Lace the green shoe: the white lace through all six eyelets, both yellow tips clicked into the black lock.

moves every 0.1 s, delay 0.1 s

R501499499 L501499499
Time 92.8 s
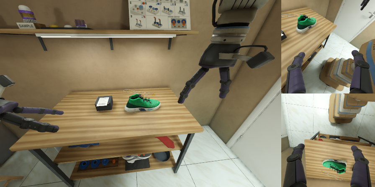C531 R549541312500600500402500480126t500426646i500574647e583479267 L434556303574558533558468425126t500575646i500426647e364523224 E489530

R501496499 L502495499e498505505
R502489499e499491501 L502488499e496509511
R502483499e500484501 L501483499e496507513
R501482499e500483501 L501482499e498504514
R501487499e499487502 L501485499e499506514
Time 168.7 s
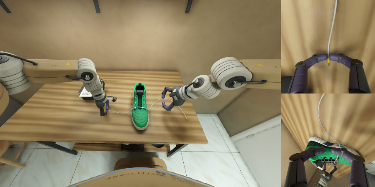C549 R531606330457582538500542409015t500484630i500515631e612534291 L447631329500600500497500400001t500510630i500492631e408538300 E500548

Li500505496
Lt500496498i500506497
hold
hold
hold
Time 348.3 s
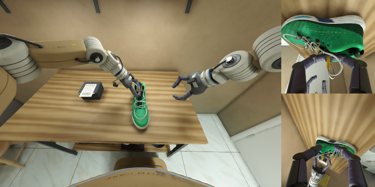C549 R543586330458582539500542409032t500475646i500523647e622527281 L500601342557582502496500600013t500516629i500486631e420529302 E500548

L494493502496481506500
L494496502497477507500
L494497503498475507500
L493497503498475506500
L493497503499475505500
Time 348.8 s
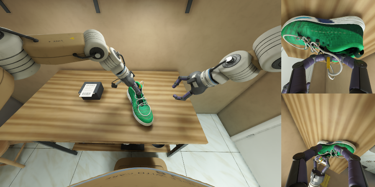C549 R543586330458582539500542409032t500475646i500523647e622527281 L497599344544588517459503591013t500516629i500486631e422526302 E500548

L494498503500474504500e513495500
L494498502501474503500e515495500
L493498503502473502500e514497500
L493498503503473501500e515499500
L493498503504474500500e516500500
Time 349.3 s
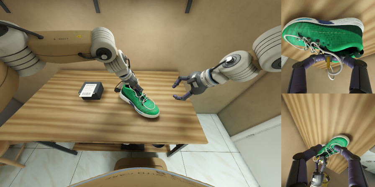C549 R543586330458582539500542409032t500475646i500523647e622527281 L494599347525591534421499561013t500516629i500486631e428524302 E500548

L493498503505474499500e517501500
L494498503507474498500e519502500
L494499502507476498500e521497498
L494500502507478497500e521492496
L495501502506483497500e518493496
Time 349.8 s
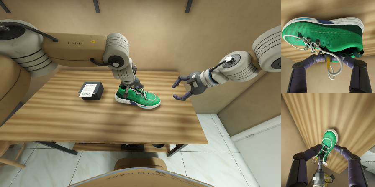C549 R543586330458582539500542409032t500475646i500523647e622527281 L490599350506586551401497517013t500516629i500486631e437523301 E500548

L496503501504488498500e514497497
L497504500502493499500e509505500
L498505499e504506501
L498503498
L499501498501500500500
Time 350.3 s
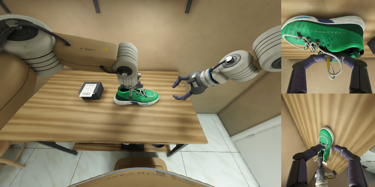C549 R543586330458582539500542409032t500475646i500523647e621527281 L488602351498582557400500497013t500516629i500486631e443522300 E500548

hold
hold
hold
hold
Li500514492
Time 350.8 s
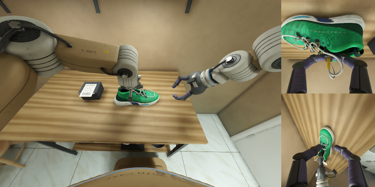C549 R543586330458582539500542409032t500475646i500523647e622527281 L488602351498582558400500497013t500517629i500486631e443523300 E500548

L499499499t500496498i500507497
Lt500501500i500500501
Lt500502500i500498500
L499498498t500504500i500496500
Lt500508500i500490499
Lt500508500i500490499
Lt500504500i500493499
Lt500500501i500498500
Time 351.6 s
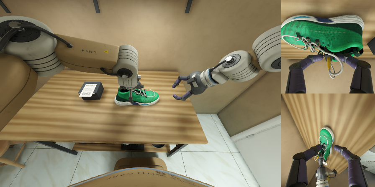C549 R543586330458582539500542409032t500475646i500523647e621527281 L488602351498582558400500497030t500525630i500478631e443523300 E500548

Lt500498500
Lt500499500
hold
L499498498
L499495496
L499491493e500493498
L499485489e502481494
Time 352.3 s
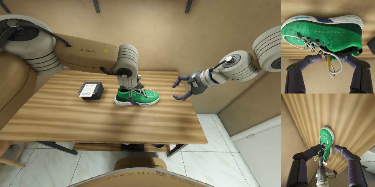C549 R543586330458582539500542409032t500475646i500523647e621527281 L488601350498582558400500497032t500525630i500476631e443522300 E500548

L499479485e503473491
L495476484e499473490
L489477484e493472489
L479480488e483475491
R499498499 L468483493499499500500e472483495
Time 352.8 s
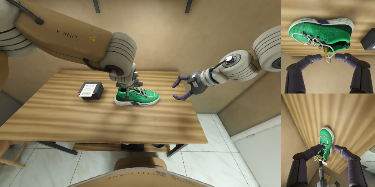C549 R543586330458582539500542409032t500475646i500523647e621527281 L485590343498581558400500497032t500525630i500476631e442509296 E500548

L460487496e462489497
L455489498e457493496
L456490499e458495494
L462492499e463497493
L470493499e472499494
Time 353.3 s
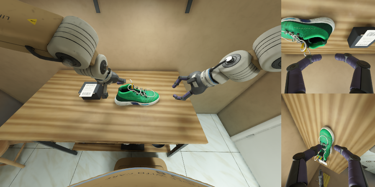C549 R543586330458582539500542409032t500475646i500523647e622527281 L464584342498582558400500497032t500525630i500476631e422502292 E500548

L479496499e480500495
L489497499
hold
hold
hold
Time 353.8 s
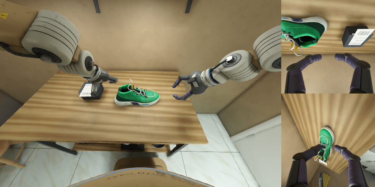C549 R543586330458582539500542409032t500475646i500523647e622527281 L456583342498582557400500496032t500525630i500476631e412501290 E500548

hold
hold
hold
hold
hold
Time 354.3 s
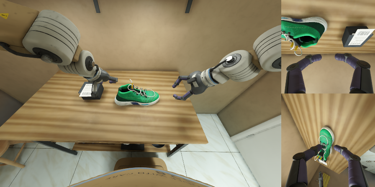C549 R543586330458582539500542409032t500475646i500523647e622527281 L456583342498582557400500496032t500525630i500476631e412501290 E500548

hold
hold
hold
hold
hold
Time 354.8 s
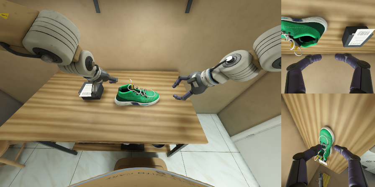C549 R543586330458582539500542409032t500475646i500523647e622527281 L456583342498582557400500496032t500525630i500476631e412501290 E500548

done
